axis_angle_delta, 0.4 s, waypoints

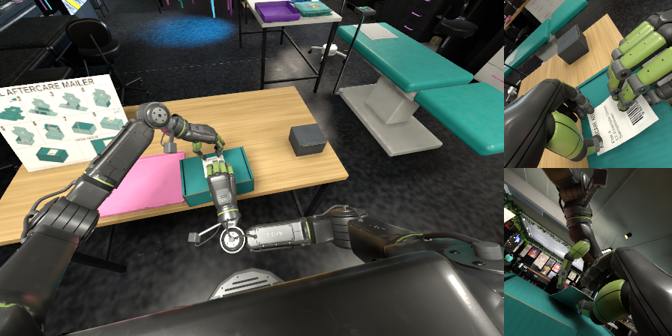R 459 38 926, 91 8 -40, 40 3 92, 19, tips 15 30 124, 21 64 125, 4 65 126, -12 65 121, -28 67 110. L 533 43 922, 1 -4 -100, -17 98 -4, 33, tips 15 -23 124, 21 -71 125, 4 -71 125, -13 -72 122, -27 -74 109. Base. Head -11 54. Camera 95 -14 1430, 57 -11 -81, -20 -98 0

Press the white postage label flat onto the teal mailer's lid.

right position: 0.0 0.0 0.0; gripper: 1.9; thumb: 0.0 -0.1 0.0; index: 0.0 0.0 0.0; middle: 0.0 0.0 0.0; ring: 0.0 0.0 0.0; little: 0.0 0.0 0.0
left position: 0.1 0.0 -2.1; gripper: 3.4; thumb: 0.0 0.0 0.0; index: 0.0 0.0 0.0; middle: 0.0 0.0 0.0; little: 0.0 0.0 0.0
base: 0.0 0.0 0.0
